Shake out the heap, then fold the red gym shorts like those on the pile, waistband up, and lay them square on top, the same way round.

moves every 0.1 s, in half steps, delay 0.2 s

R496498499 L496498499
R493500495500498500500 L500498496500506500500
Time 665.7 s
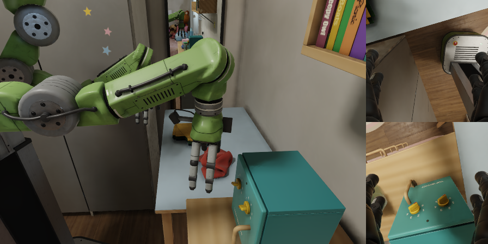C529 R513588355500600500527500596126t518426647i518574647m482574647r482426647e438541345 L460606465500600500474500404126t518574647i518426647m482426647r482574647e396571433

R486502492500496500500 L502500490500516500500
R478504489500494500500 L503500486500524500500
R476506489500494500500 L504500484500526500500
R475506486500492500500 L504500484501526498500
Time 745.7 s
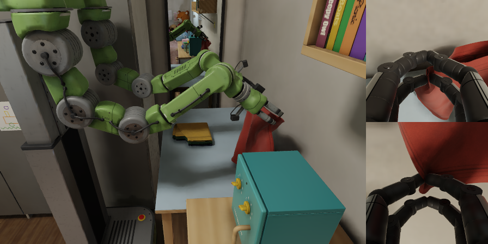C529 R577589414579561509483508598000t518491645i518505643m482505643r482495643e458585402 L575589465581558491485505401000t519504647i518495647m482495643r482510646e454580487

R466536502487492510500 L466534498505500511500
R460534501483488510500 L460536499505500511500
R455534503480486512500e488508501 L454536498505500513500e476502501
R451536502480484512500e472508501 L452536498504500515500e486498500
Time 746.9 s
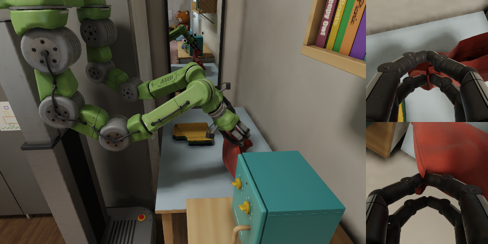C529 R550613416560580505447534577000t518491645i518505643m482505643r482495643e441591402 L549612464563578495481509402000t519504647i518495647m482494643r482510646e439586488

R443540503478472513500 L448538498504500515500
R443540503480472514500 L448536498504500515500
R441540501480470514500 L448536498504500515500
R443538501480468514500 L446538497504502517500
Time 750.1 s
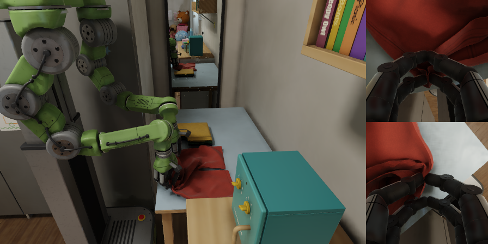C529 R481661414503600500431503428000t519491645i518505643m482505643r482495643e404593395 L486658461506600504470506405000t519504647i518495647m482494643r482510646e415592495

R484508498500488504500 L488506501
R486508498500488504500 L490504501500502502500
L492502501500502502500
hold
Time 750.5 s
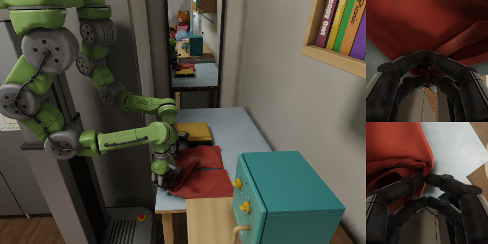C529 R478663414501600500437501422000t519491645i518505643m482505643r482495643e403593395 L484660461504600505469506405000t519504647i518495647m482494643r482510646e414592495

hold
hold
hold
hold
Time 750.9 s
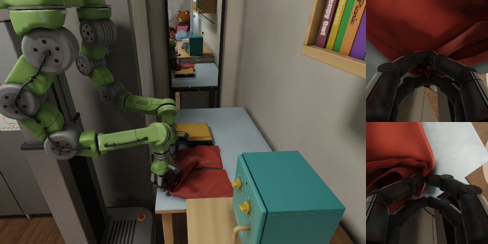C529 R478663414500600500438500422000t519491645i518505643m482505643r482495643e403593395 L484660461503600505469506405000t519504647i518495647m482494643r482510646e414592495

R496498500
hold
hold
hold
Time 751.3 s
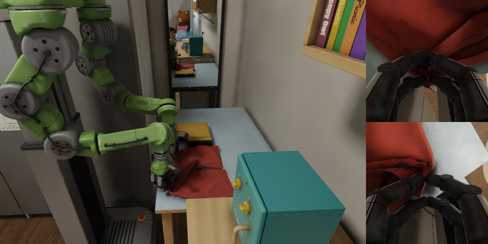C529 R477663414500600500438500422000t519491645i518505643m482505643r482495643e403593395 L484660461503600505469506405000t519504647i518495647m482494643r482510646e414592495

hold
Lt500473481i500539469m500530480r500463475
Lt500492493i500516489m500511495r500484491
Lt500510499i500492498m500492503r500504500
Lt500513500i500486499m500488503r500509500
Li500487501m500486504r500509501
L498500500m500491502
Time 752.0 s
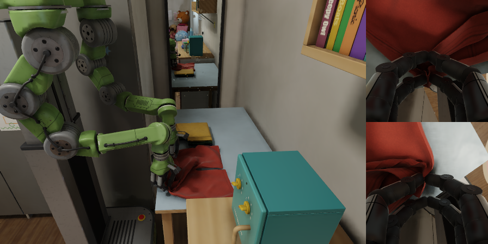C529 R477663414500600500438500422000t519491645i518505643m482505643r482495643e403593395 L484660461503600505469506405000t519509645i518494645m482492644r482511646e414592495

Lm500497501r500502501
Lt500502500i500497501m500499500r500501500
Lt500505500i500494500m500496500r500504500
hold
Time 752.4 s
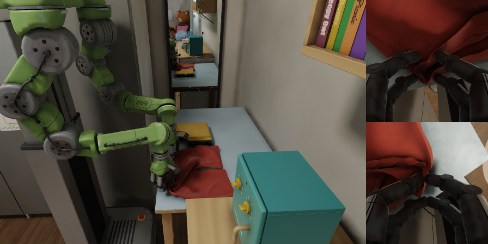C529 R477663414500600500438500422000t519491645i518505643m482505643r482495643e403593395 L484660461503600505469506405019t519518646i518483646m482481647r482519647e414592495

hold
hold
Lt500505500i500494500m500495500r500506500
hold
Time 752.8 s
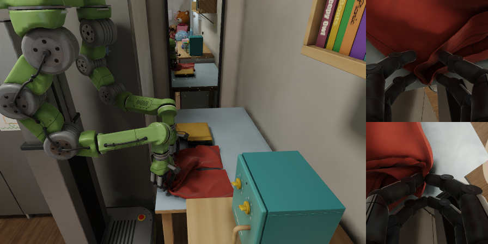C529 R477663414500600500438500422000t519491645i518505643m482505643r482495643e403593395 L484660461503600505469506405030t519523646i518477646m482477647r482523647e414592495

hold
hold
hold
Lt500502500i500499500m500498499r500501499
L500492502i500498500m500497499r500502499
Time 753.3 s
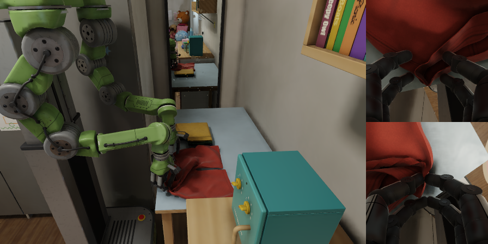C529 R477663414500600500438500422000t519491645i518505643m482505643r482495643e403593395 L484660461503600505469506405040t519528646i518472646m482473647r482528647e414592495

L500484504500498500500t500502500m500498500r500502500
L500476504500496500500
L499474506498494500500
L499472506498492500500
L501470508498492500500
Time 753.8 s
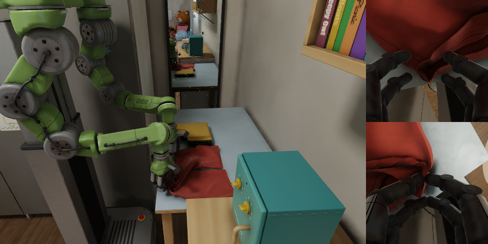C529 R477663414500600500438500422000t519491645i518505643m482505643r482495643e403593395 L484657462503600505470506405044t519530646i518470646m482470647r482530647e414591495

L503470508500490500500
L507468509498490500500
L511468509498488502500
L517470512498486502500
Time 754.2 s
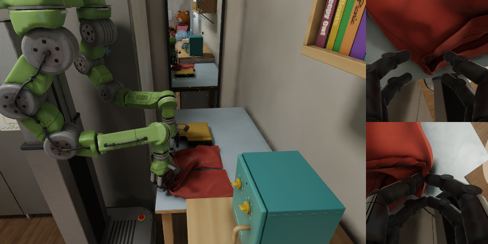C529 R477663414500600500438500422000t519491645i518505643m482505643r482495643e403593395 L485650463503600503477504403044t519530646i518470646m482470647r482530647e414589495

L521472513498486502500
L521474511498486504500
L521476511498484504500
L519480510498486504500
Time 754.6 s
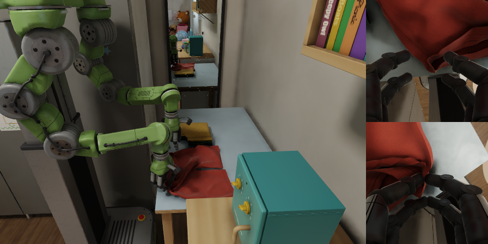C529 R477663414500600500438500422000t519491645i518505643m482505643r482495643e403593395 L488645465502600502486502401044t519530646i518470646m482470647r482530647e417587494

L515484508498490502500
L503494504500496500500
hold
hold
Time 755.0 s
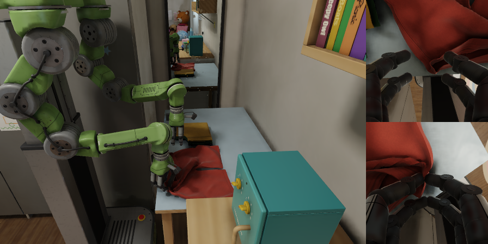C529 R477663414500600500438500422000t519491645i518505643m482505643r482495643e403593395 L492641467500600500494500400044t519530646i518470646m482470647r482530647e420586493

L498498500
hold
L500500500500494500500t500496500i500504500m500505500r500495500
L498500502500480500500t500495500i500505500
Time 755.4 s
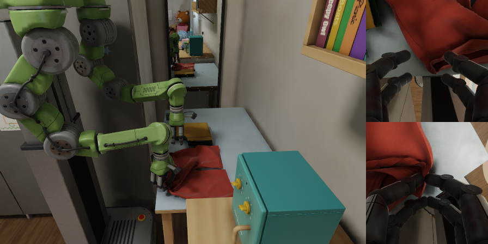C529 R477663414500600500438500422000t519491645i518505643m482505643r482495643e403593395 L492641467500600500494500400044t519530646i518470646m482470647r482530647e420586494

L498500504500466500500t500495500m500505500r500495500
L495500505500458500500t500495500i500505500m500505500r500495500
L497498506500458500500t500496500i500505500m500504500r500495500
L495498505500458500500t500498499i500503499m500504499r500497499
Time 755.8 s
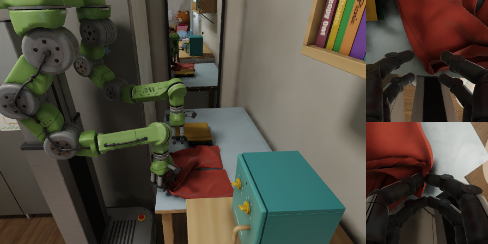C529 R477663414500600500438500422000t519491645i518505643m482505643r482495643e403593395 L491641468500600500515500401033t519524646i518475646m482476647r482525647e419587494

L495500505500458500500t500491497i500513496m500514496r500487496
L496500503500458500500t500499500i500501500m500502500r500498500
L496502503500460500500t500495499i500507498m500507498r500492498
L494502503500460500500t500504502i500495502m500494502r500505502
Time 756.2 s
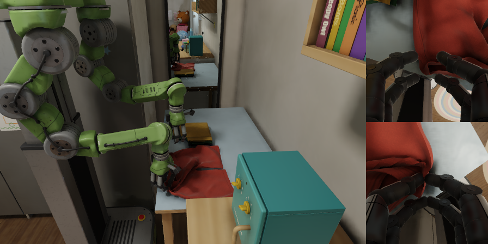C529 R477663414500600500438500422000t519491645i518505643m482505643r482495643e403593395 L491641469500600500543500410017t519517645i518484644m482485645r482516645e419588494

L494500503500460500500
L492500503500460500500
L492502503500460498500
L492502503500460500500
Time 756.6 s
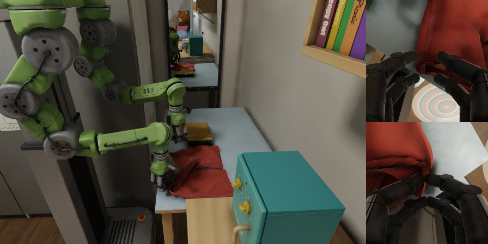C529 R477663414500600500438500422000t519491645i518505643m482505643r482495643e403593395 L490642470500600500567500426025t519521647i518480646m482480647r482520646e418590494

L492502503500460500500
L494502503500460500500
L492504503500460500500
L492502501500460500500
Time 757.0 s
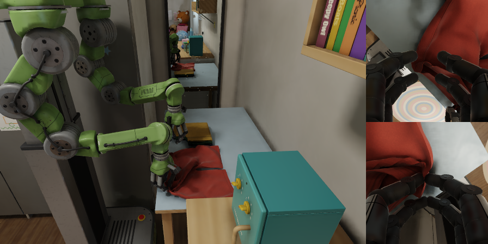C529 R477663414500600500438500422000t519491645i518505643m482505643r482495643e403593395 L488642470500600500585500448026t519521647i518479646m482480647r482520646e416591495

L492502501500462500500
L492502501500462500500
L492502501500462500500
L492502499500462500500
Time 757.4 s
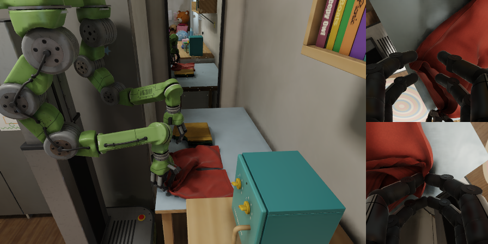C529 R477663414500600500438500422000t519491645i518505643m482505643r482495643e403593395 L487643470500600500596500474026t519521647i518479646m482480647r482520646e415593495

L492504499500464500500
L492504499500464500500
L492506499500464500500
L492506497500464500500
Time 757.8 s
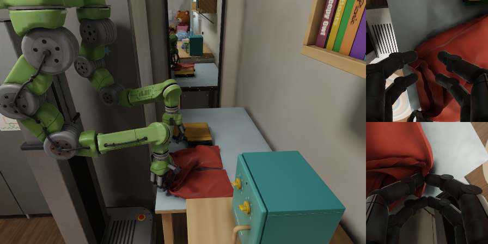C529 R477663414500600500438500422000t519491645i518505643m482505643r482495643e403593395 L486644470500600500600500500026t519521647i518479646m482480647r482520646e414594496

L492510497500464500500
L492510499500466500500
L492510499500466500500
L492512497500466500500
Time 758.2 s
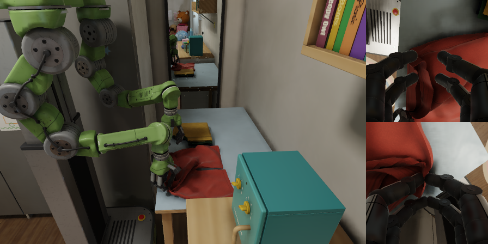C529 R477663414500600500438500422000t519491645i518505643m482505643r482495643e403593395 L484646470500600500597500525026t519521647i518479646m482480647r482520646e413596496

L492514497500466500500
L492514497500468500500
L492514497500468500500
L492514497500470500500
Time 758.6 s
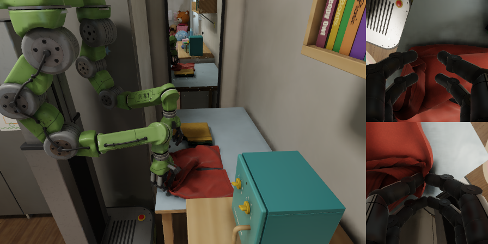C529 R477663414500600500438500422000t519491645i518505643m482505643r482495643e403593395 L483649469500600500588500547026t519521647i518479646m482480647r482520646e412597496

L495514495500470500500
L495514495500470500500
L494514497500474500500
hold
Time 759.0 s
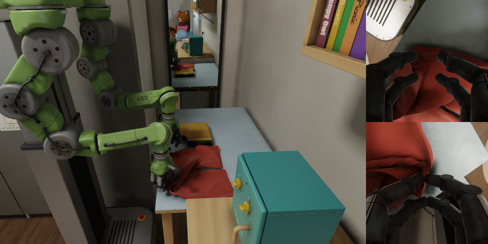C529 R477663414500600500438500422000t519491645i518505643m482505643r482495643e403593395 L482652468500600500576500565026t519521647i518479646m482480647r482520646e411599497

L498502500
hold
hold
L498498500502518500500t500504500i500495500m500495500r500505500
L498498500506538501500t500509500i500491500m500490500r500510500
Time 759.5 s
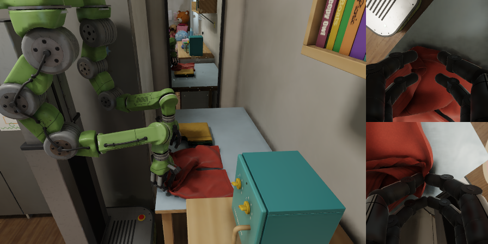C529 R477663414500600500438500422000t519491645i518505643m482505643r482495643e403593395 L482653468500600500572500570026t519521647i518479646m482480647r482520646e411599497

L498498498508548501500
L498500498508546501500
L498500496508544501500m500498500r500502500
L498500496508542503500
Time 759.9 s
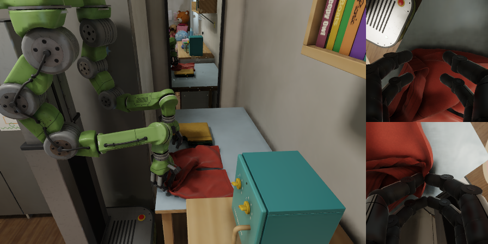C529 R477663414500600500438500422000t519491645i518505643m482505643r482495643e403593395 L482653468500600505589498546043t519530647i518471646m482471647r482529647e412598496

L500498496506540503500
L500498498506538503500
L500500498506534503500
L498500498506528503500
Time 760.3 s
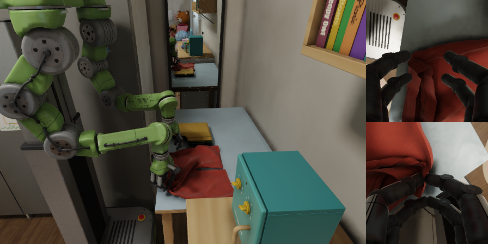C529 R477663414500600500438500422000t519491645i518505643m482505643r482495643e403593395 L482653468500599510599498516044t519530647i518470646m482470647r482530647e413597496

L500502498506522503500
L500502498504520502500
L500504498504516502500
L498508500504512502500
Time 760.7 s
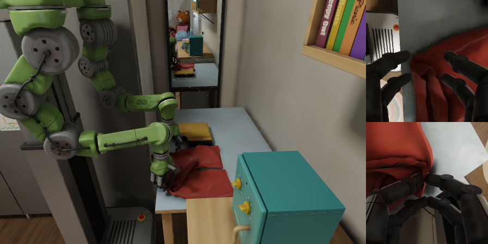C529 R477663414500600500438500422000t519491645i518505643m482505643r482495643e403593395 L482653467500599513600500501044t519530647i518470646m482470647r482530647e415597495

L498512500504510500500
L500516500502510500500
L500520500502508502500
L500522500502506502500
